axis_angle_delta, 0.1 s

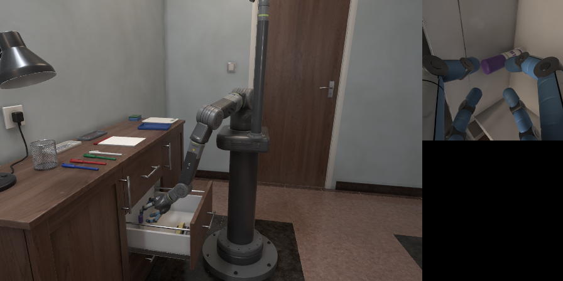R 459 354 450, 77 -1 -64, -45 71 -55, 48, tips 0 -32 146, 32 0 147, 0 32 146, -32 0 146. Camera -62 1479 1164, 17 -95 -26, -98 -18 2

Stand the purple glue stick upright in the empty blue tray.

position: 2.2 0.0 -2.3; rotation: 0.80 0.33 0.50 0.1; gripper: 4.8; thumb: 0.0 0.0 0.0; index: 0.0 0.1 0.0; middle: 0.0 0.0 0.0; ring: 0.0 0.0 0.0
